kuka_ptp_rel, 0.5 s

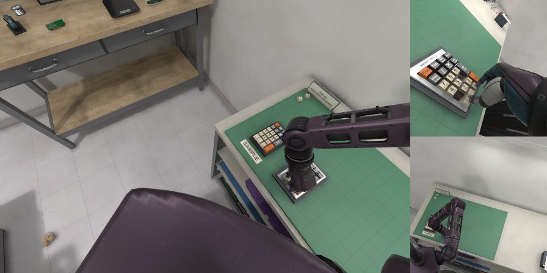R joints 100 26 -139 118 96 -74 -151, 333 -169 56, 4 7 -100, -58 -81 -8, 13, tips 13 22 105, 12 58 105, 5 37 62, -9 33 55, -19 34 49. Torso joints 735. Base. Camera 109 24 586, 42 20 -89, 42 -91 0

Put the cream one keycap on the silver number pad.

PTP_REL {A1 2.36, A2 -3.23, A3 -1.68, A4 -1.32, A5 5.03, A6 -0.97, A7 -1.60}
GRIP(12.7)
SET_index({index_x 0.3, index_y -2.3, index_z -0.1})
SET_torso({t1 1.6})
